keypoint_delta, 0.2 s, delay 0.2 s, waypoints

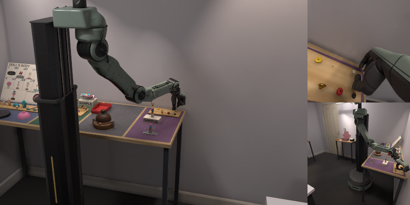R 178 805 2070, 2 100 7, 47 -8 88, 13, tips 22 34 129, 23 80 131, 8 53 90, -13 48 80. Base. Camera 1637, 1 35 94, 100 -2 0

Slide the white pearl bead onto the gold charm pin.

R498528521500498489492502475t500505500i501493500m500500500r500500500 B500500501
